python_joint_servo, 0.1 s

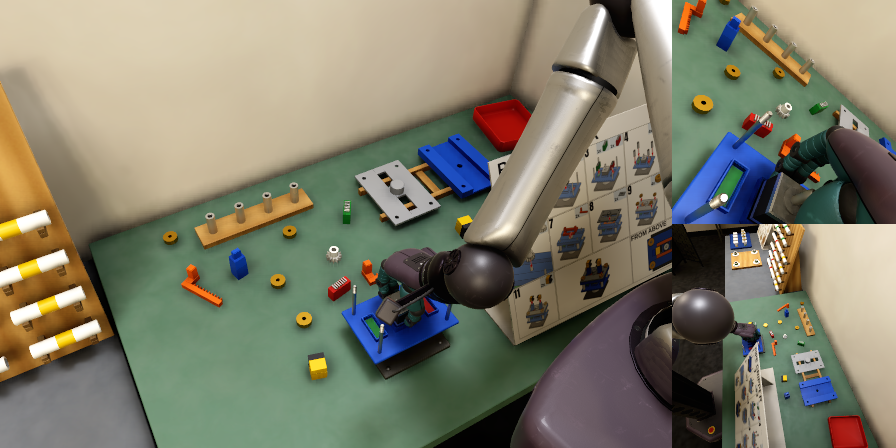R joints 36 77 42 133 25 -69 -47, 403 35 75, 2 -3 -100, 98 -18 3, 31, tips 15 21 124, 24 66 126, 7 67 126, -10 43 56, -22 42 51. Torso joints 824. Camera 64 433 807, 53 -43 -73, -63 -78 0
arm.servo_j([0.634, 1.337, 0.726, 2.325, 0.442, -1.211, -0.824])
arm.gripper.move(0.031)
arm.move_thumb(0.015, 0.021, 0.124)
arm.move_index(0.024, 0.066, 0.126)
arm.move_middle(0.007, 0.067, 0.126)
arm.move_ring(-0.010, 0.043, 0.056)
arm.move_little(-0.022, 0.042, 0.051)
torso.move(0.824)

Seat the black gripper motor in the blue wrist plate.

arm.servo_j([0.629, 1.355, 0.711, 2.314, 0.425, -1.214, -0.818])
arm.gripper.move(0.015)
arm.move_thumb(0.017, 0.040, 0.120)
arm.move_index(0.022, 0.055, 0.123)
arm.move_middle(0.005, 0.059, 0.123)
arm.move_ring(-0.010, 0.044, 0.055)
